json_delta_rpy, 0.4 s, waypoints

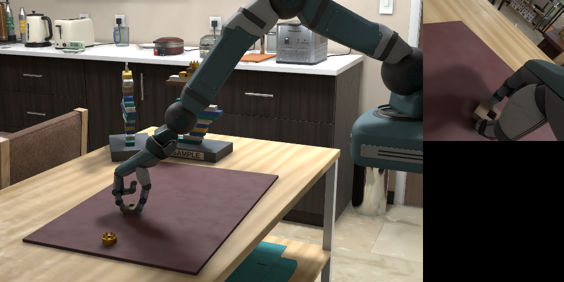R 601 368 24, -5 17 -98, 94 33 1, 12, tips 15 28 124, 15 66 125, 6 43 68. Base. Camera -113 1377 526, 43 -86 -27, -90 -44 -1

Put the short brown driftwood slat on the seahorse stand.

{"arm": {"position": {"x": -1.4, "y": 1.9, "z": -0.9}, "rotation": {"roll": -17.6, "pitch": -5.7, "yaw": 26.3}, "grip": 0.00, "thumb": {"thumb_x": -0.2, "thumb_y": 1.6, "thumb_z": -0.9}, "index": {"index_x": 0.2, "index_y": -2.7, "index_z": -0.8}, "middle": {"middle_x": 0.0, "middle_y": 1.0, "middle_z": -1.9}}, "base": {"forward": -0.1, "left": 0.0, "turn_left": 0.0}}
